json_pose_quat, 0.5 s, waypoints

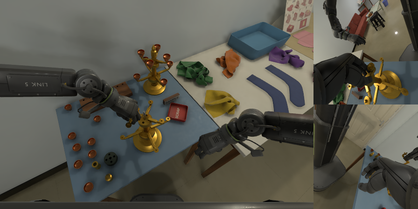R 293 -181 182, 0 0 -100, -26 97 0, 20, tips 13 23 105, 20 56 105, 5 56 106, -8 34 55, -18 33 50. L 392 95 260, 11 -3 -99, 26 97 0, 7, tips 13 -28 104, 20 -49 106, 6 -47 105, -8 -36 47, -18 -35 43. Base. Head 0 54. Camera 126 0 730, 58 0 -81, 0 -100 0
{"right": {"position": [0.293, -0.181, 0.182], "rotation": [0.002, -0.132, 0.991, 0.000], "gripper": 0.020, "thumb": [0.013, 0.023, 0.105], "index": [0.020, 0.056, 0.105], "middle": [0.005, 0.056, 0.106], "ring": [-0.008, 0.034, 0.055], "little": [-0.018, 0.033, 0.050]}, "left": {"position": [0.392, 0.095, 0.260], "rotation": [0.057, 0.129, 0.990, -0.005], "gripper": 0.007, "thumb": [0.013, -0.028, 0.104], "index": [0.020, -0.049, 0.106], "middle": [0.006, -0.047, 0.105], "ring": [-0.008, -0.036, 0.047], "little": [-0.018, -0.035, 0.043]}, "base": [0.000, 0.000, 0.000], "head": [0.001, 0.950]}

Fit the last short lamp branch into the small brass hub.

{"right": {"gripper": 0.021, "middle": [0.005, 0.056, 0.105]}, "left": {"position": [0.389, 0.061, 0.246], "rotation": [0.061, 0.163, 0.985, -0.011], "gripper": 0.000, "thumb": [0.015, -0.041, 0.100], "index": [0.018, -0.041, 0.104], "middle": [0.005, -0.042, 0.102], "ring": [-0.008, -0.035, 0.047]}, "head": [0.003, 0.949]}
